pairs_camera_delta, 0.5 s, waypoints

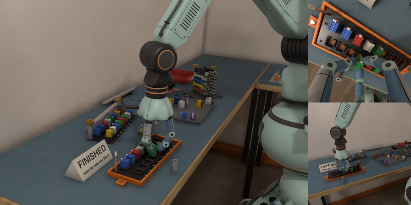R -1 121 892, -4 94 34, 44 -28 85, 17, tips 0 -16 146, 15 8 146, -14 8 146. Base. Camera 465, 5 -94 -34

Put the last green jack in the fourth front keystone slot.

position x=+1 y=+5 z=+3 rotation rx=-0.2 ry=+0.9 rz=+0.5 grip=-15 thumb thumb_x=+0 thumb_y=+5 thumb_z=-3 index index_x=-9 index_y=-5 index_z=-4 middle middle_x=+8 middle_y=-5 middle_z=-4
